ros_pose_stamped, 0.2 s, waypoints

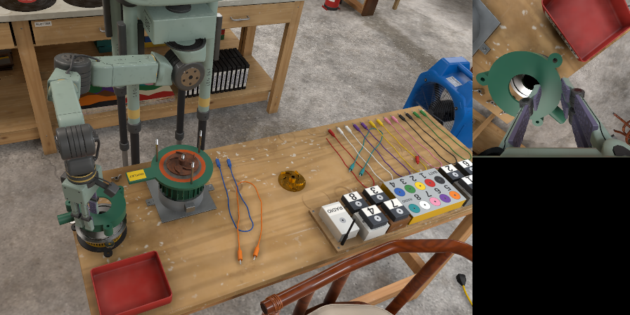R 650 -388 128, 0 0 -100, 76 -65 0, 34. Base. Camera 1357 -430 998, -62 38 -69, 41 90 13
pose: {position: {x: 0.6501, y: -0.3880, z: 0.1282}, orientation: {x: -0.908, y: -0.419, z: -0.002, w: 0.001}}
gripper: {position: 0.0340}
base: {forward: 0.0000, left: 0.0000, turn_left: 0.000}

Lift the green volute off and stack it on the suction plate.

pose: {position: {x: 0.6494, y: -0.3887, z: 0.0932}, orientation: {x: -0.907, y: -0.422, z: -0.001, w: 0.002}}
gripper: {position: 0.0276}
base: {forward: 0.0001, left: 0.0000, turn_left: 0.000}
